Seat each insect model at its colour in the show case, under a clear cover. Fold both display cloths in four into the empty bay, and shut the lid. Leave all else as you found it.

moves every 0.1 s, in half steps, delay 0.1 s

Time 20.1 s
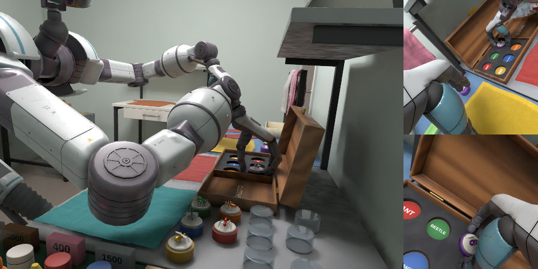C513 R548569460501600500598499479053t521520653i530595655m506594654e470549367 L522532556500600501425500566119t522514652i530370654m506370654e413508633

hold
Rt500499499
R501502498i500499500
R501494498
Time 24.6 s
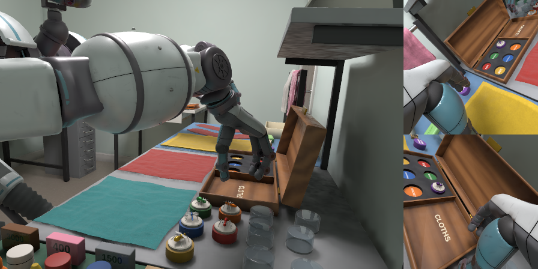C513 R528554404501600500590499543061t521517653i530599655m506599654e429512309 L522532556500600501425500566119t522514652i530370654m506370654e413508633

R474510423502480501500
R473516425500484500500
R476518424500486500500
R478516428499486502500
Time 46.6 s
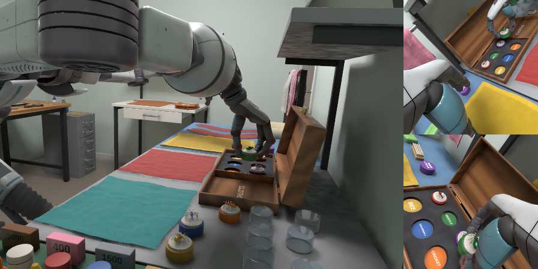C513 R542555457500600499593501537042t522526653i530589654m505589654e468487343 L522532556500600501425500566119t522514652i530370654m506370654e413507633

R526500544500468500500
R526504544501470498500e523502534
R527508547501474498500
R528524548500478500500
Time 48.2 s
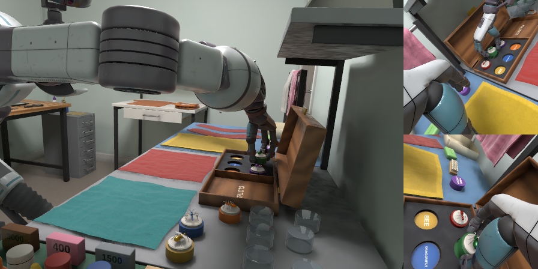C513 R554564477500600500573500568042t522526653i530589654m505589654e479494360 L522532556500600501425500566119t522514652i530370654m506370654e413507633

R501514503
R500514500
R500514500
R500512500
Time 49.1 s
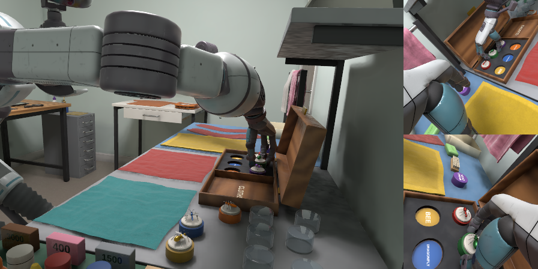C513 R554569478500600500573500568042t522526653i530589654m505589654e479496361 L522532556500600501425500566119t522514652i530370654m506370654e413508633

hold
Rt499494500i500499500m500499500
Rt499490500i500499500m500499500
Rt499489500i500501500m500500499
Rt499489499i500501500m500501500
Rt499492499m500501500
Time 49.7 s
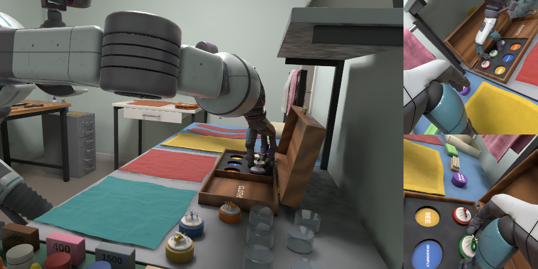C513 R554569478500600500573500568051t520516653i530588654m505588653e479496361 L522532556500600501425500566119t522514652i530370654m506370654e413508633

Rt500499500
Rt501505500
Rt501507500
Rt500505500
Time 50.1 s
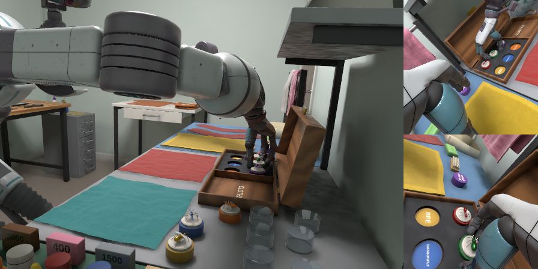C513 R554569478500600500573500568053t520515653i530588654m505589654e479496361 L522532556500600501425500566119t522514652i530370654m506370654e413508633

hold
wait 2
R500496500t500501501
R500486500t501502501
R500474500t500501501
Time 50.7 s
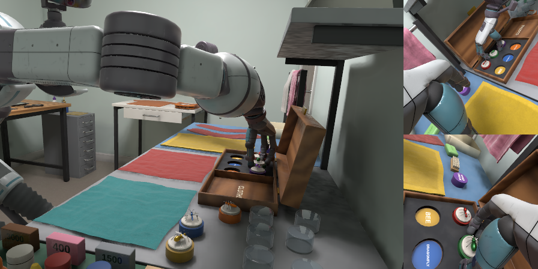C513 R554568478500600500573500568050t520518653i530589654m505589654e479496361 L522532556500600501425500566119t522514652i530370654m506370654e413508633

R500466500
R500468500t500499500e498480499
R500476500e498482499
R500488500
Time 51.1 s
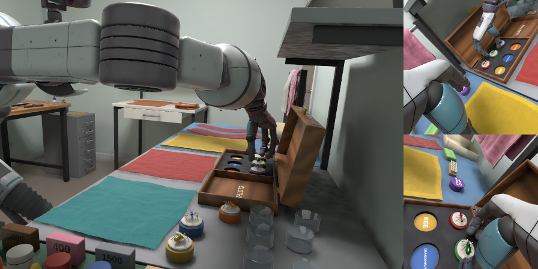C513 R554562478500600500573500568050t521519654i530589654m505589654e479493361 L522532556500600501425500566119t522514652i530370654m506370654e413508633

R500496500
hold
hold
R496490492t501501500i500507501m500507501
R491480482500502500500t501498500i500511501m500511501
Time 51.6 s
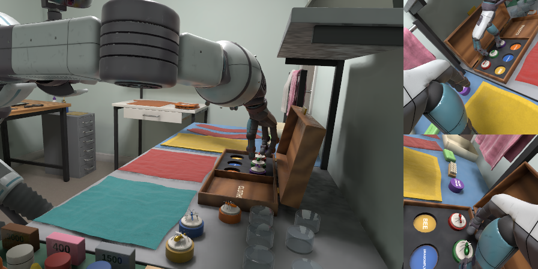C513 R554561478500600500573500568050t521518654i530589654m505589654e479492361 L522532556500600501425500566119t522514652i530370654m506370654e413508633

R484466466500504500500t501496499i500510500m500510500
R476464453500506500500t500496500
R470472437500508500500t500498500e464480442
R464490428500508500500e458488436
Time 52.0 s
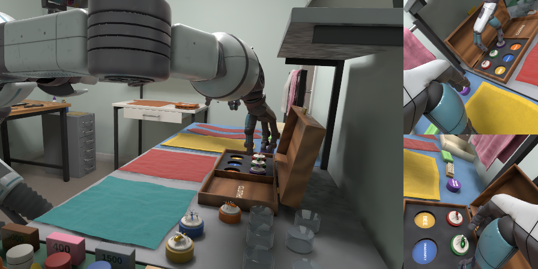C513 R551556472500600500575500566064t521515653i530600655m505600654e475489355 L522532556500600501425500566119t522514652i530370654m506370654e413508633

R464500424500508500500e453492433
R463504422501508503500
R463500422501508503500
R463502422499508502500
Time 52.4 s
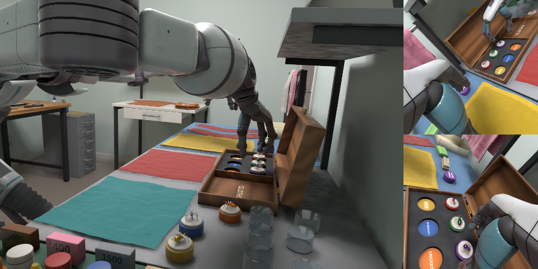C513 R544554457501600500579499562065t521515653i530601654m505601654e466488341 L522532556500600501425500566119t522514652i530370654m506370654e413507633

R461500424500508500500e444500439
R461502424499508502500e442498440
R463500422499508502500e441500444
R464500424499508502500e438504445
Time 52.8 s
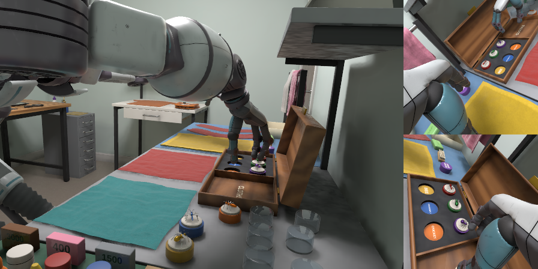C513 R536555441501600500582499557065t521515653i530601654m505601654e455488328 L522532556500600501425500567119t522514652i530370654m506370654e413508633

R463500422500508500500e434500447
R463500422500508500500
R463500422499508502500
R461502424499508502500
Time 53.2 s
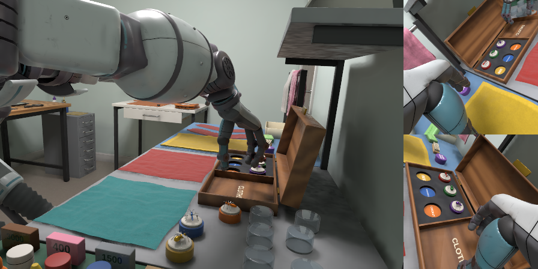C513 R529554426501600500585499552065t521515653i530601654m505601654e442489317 L522532556500600501425500567119t522514652i530370654m506370654e413507633

R464502424499508502500
R463502425500508500500e423508456
R464500424502508501500e423506461
R463500422499508502500e420506461
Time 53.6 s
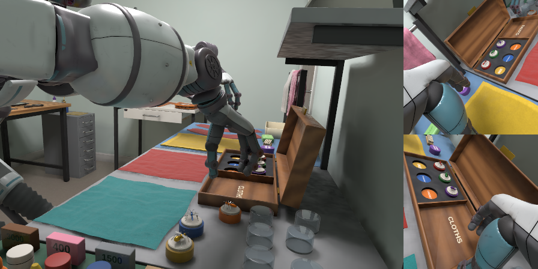C513 R521555410501600500588499547065t521515653i530601654m505601654e427491308 L522532556500600501425500566119t522514652i530370654m506370654e413507633

R463500422499508502500e421508467
R463500425499508502500
R464500424500508500500
R461502424500508500500
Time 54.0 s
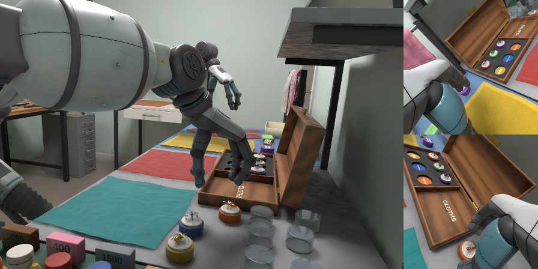C513 R514555395500600500591500542065t521515653i530601654m505601654e411493301 L522532556500600501425500566119t522514652i530370654m506370654e413507633

R463502422500508500500
R463502422499510502500
R463502422499508502500
R463502425499508502500
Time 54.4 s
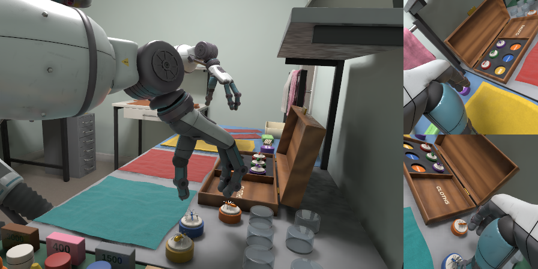C513 R506555379501600500593499537065t521515653i530601654m505601654e394496296 L522532556500600501425500566119t522514652i530370654m506370654e413507633

R465510429500508500500
R470520437500506500500
R477524451499504502500
R486520467499504502500
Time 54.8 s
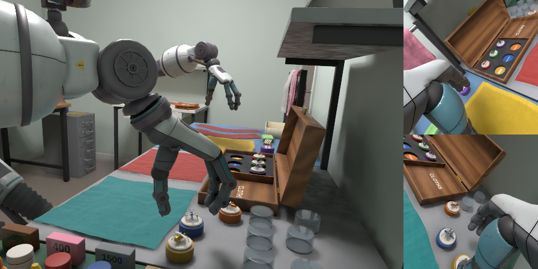C513 R499557365501600500595499532065t521515653i530601654m505601654e378499294 L522532556500600501425500567119t522514652i530370654m506370654e413507633

R494512484
R497504493
hold
hold
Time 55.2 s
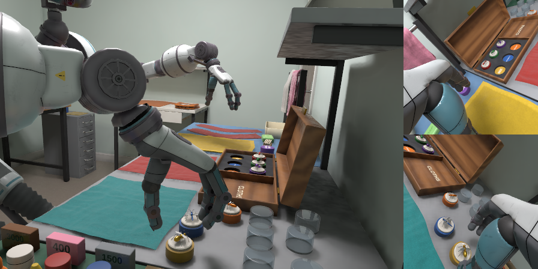C513 R497560360500600500595500531065t521515653i530601654m505601654e374500294 L522532556500600501425500566119t522514652i530370654m506370654e413507633

hold
R502506501
R500512500
R500520500
R498526499
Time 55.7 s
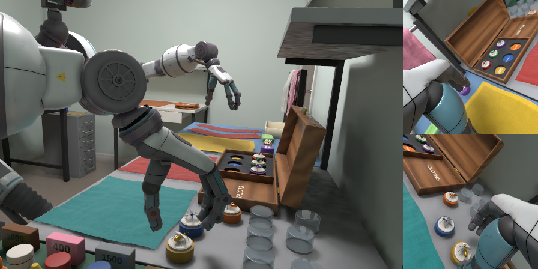C513 R497561360500600500595500531065t521515653i530601654m505601654e374500294 L522532556500600501425500566119t522514652i530370654m506370654e413507633

R500532500
R500532500
R500532500
R500530500
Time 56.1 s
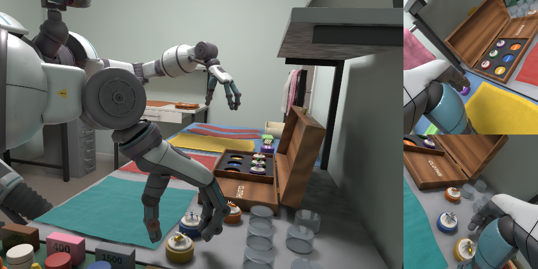C513 R497567360500600500595500531065t521515653i530601654m505601654e375500294 L522532556500600501425500566119t522514652i530370654m506370654e413507633

R500524500
R500516500
R500508500
hold
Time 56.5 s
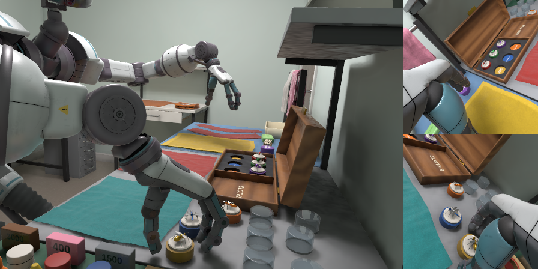C513 R497572360500600500595500531065t521515653i530601654m505601654e375501294 L522532556500600501425500566119t522514652i530370654m506370654e413507633

hold
Rt500503500i500498500m500499500
Rt500506500i500495500m500496500
Ri500495500
Rt500504500i500495500m500496500
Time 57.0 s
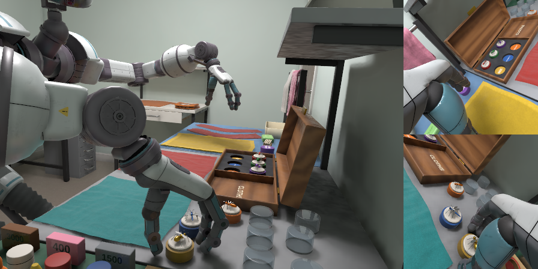C513 R497572360500600500595500531059t521519653i530598654m505598654e375501294 L522532556500600501425500566119t522514652i530370654m506370654e413507633

Rt500504500i500495500m500496500
Ri500495500m500496500
Rt500504500i500495500m500496500
Rt500504500i500495500m500496500
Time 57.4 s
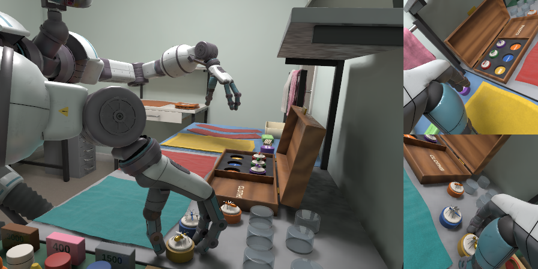C513 R497572360500600500595500531049t522523653i530591654m505593654e375501294 L522532556500600501425500566119t522514652i530370654m506370654e413507633

Rt500504500i500495500m500496501
Rt500499500i500501500m500496501
Ri500501500m500495500
Rt500502500i500498500m500499500
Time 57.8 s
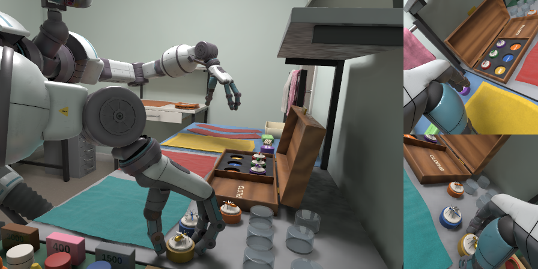C513 R497572360500600500595500531045t521523654i530590655m505589655e375501294 L522532556500600501425500566119t522514652i530370654m506370654e413507633

Rt500508499i500495499m500499499
Rt500513498i500493499m500498499
Rt501514498i500492499m501497499
Rt501513498m501496499
Rt501513498m500495499
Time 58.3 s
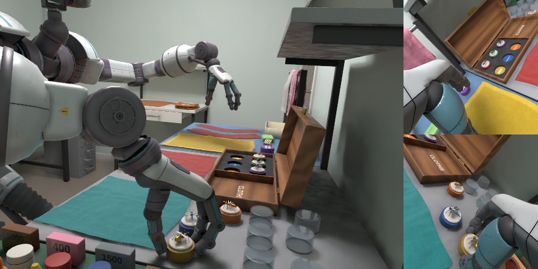C513 R497572360500600500595500531042t521525653i530588655m506589655e375501294 L522532556500600501425500566119t522514652i530370654m506370654e413507633

Ri499492498
hold
hold
R500486500
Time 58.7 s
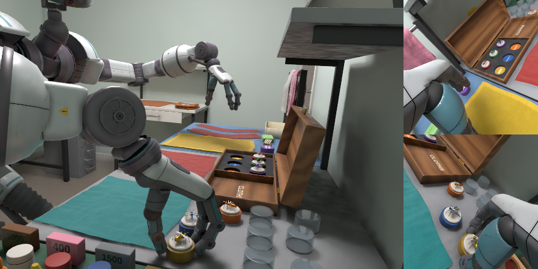C513 R497572360500600500595500531042t521525653i530588655m505588655e375501294 L522532556500600501425500566119t522514652i530370654m506370654e413507633

R500470500
R501448503
R502436508
R510434528
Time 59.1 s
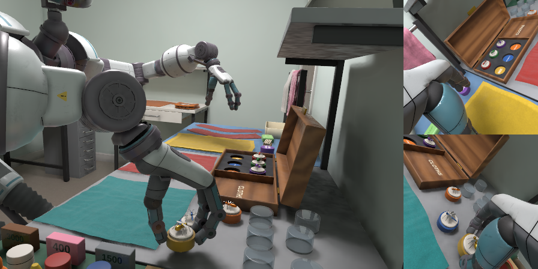C513 R498565360500600500595500530042t521525653i530588655m505588655e375500294 L522532556500600501425500566119t522514652i530370654m506370654e413507633

R516444552500498500500
R520466571
R525486579e572482507 Le499500502
R524498583
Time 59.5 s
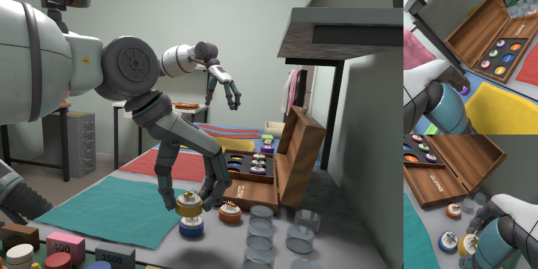C513 R501555371500600500595500531042t521525653i530588655m505588655e382499294 L522532556500600501425500566119t522514652i530370654m506370654e413507633

R525498586500498500500
R524500588
R525502581
R525500581
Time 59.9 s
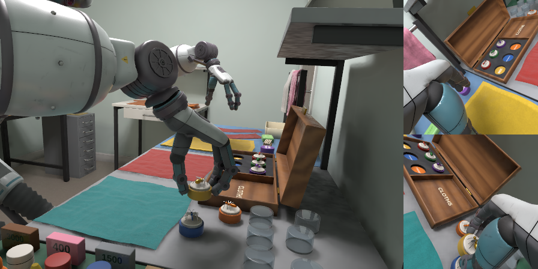C513 R505555388500600500595500532042t521525653i530588655m505588655e398495297 L522532556500600501425500566119t522514652i530370654m506370654e413507633

R524500583501498498500e583482526
R524500583
R524498583500498500500
R524500583
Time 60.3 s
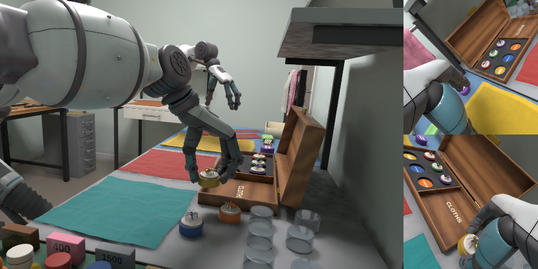C513 R510555404500600500594500533042t521525653i530588655m505588655e415492302 L522532556500600501425500566119t522514652i530370654m506370654e413507633

R524500583e583486541
R525500581500498500500e581484544
R524498583e581488549
R524500583e578494549
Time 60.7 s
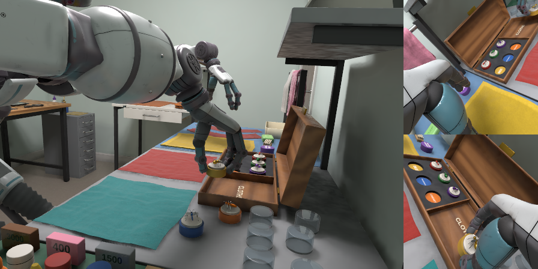C513 R515555421499600500594501534042t521525653i530588655m505588655e432490311 L522532556500600501425499566119t522514652i530370654m506370654e413507633

R524500583e576496552
R525500581501498498500e570492554
R524498583e570496558
R524500583e567494559
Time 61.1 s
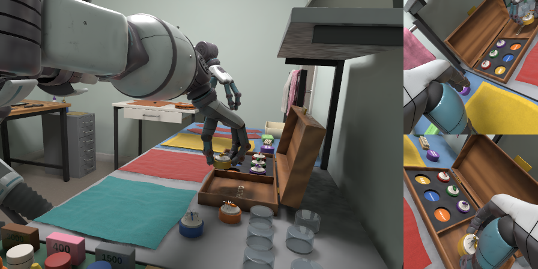C513 R520555438500600500594500535042t521525653i530588655m505588655e447489321 L522532556500600501425499566119t522514652i530370654m506370654e413507633

R522502582e567496566
R525498581e563494568
R525498581500498500500e560498569
R524498583e558498572
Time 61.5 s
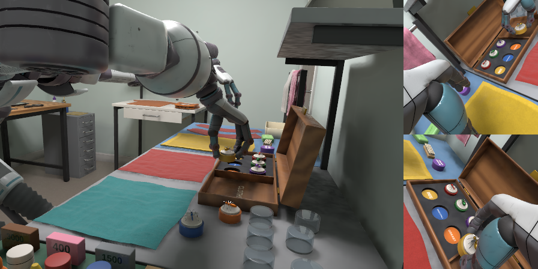C513 R525555454499600500594501535042t521525653i530588655m505588655e461487334 L522532556500600501425499566119t522514652i530370654m506370654e413507633

R524502583e553498569
R524500583499498497500e551498575
R525500581e546498571
R525500581e544500572
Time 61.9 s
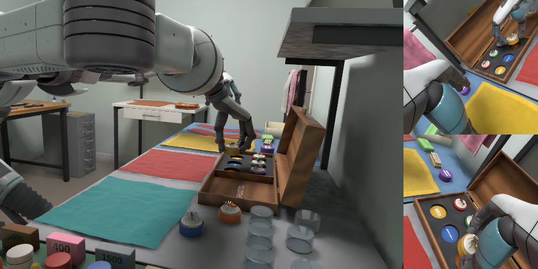C513 R530555471500600499593501536042t521525653i530588655m505588655e472487349 L522532556500600501425499566119t522514652i530370654m506370654e413507633

R525498581e541502575
R522502582e539504576
R524506580501498498500e534504573
R524518573e530514568
